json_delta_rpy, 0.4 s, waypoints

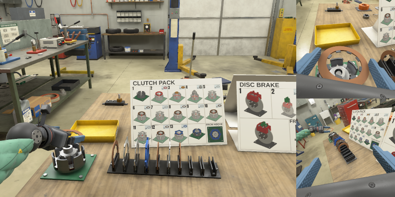R 702 -168 1122, 39 89 -22, 90 -42 -13, 110. L 824 664 946, 87 -28 -41, -37 -92 -15, 100. Base. Camera 61 390 1359, 94 -2 -35, -2 -100 -1

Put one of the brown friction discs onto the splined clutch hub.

{"right": {"position": {"x": 0.1, "y": 0.1, "z": -0.1}}, "left": {"position": {"x": 3.3, "y": 16.7, "z": -52.5}, "rotation": {"roll": -10.2, "pitch": -3.8, "yaw": 5.9}, "grip": 0.82}, "base": {"forward": -0.2, "left": -0.2, "turn_left": 0.0}}
